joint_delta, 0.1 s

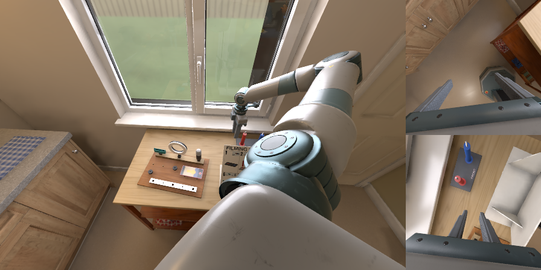R joints 48 96 -83 101 87 -55 141, 342 -674 1020, 0 -1 -100, -71 71 0, 37. L joints 40 58 -52 124 67 -97 55, 463 331 1056, 0 0 -100, 0 -100 0, 128. Torso joints 945. Base. Head -51 47. Camera 104 -64 1670, 43 -53 -73, -78 -63 0

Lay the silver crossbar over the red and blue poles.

R506439536575426439319500 L500500500500500500500500 B500500500 E500500
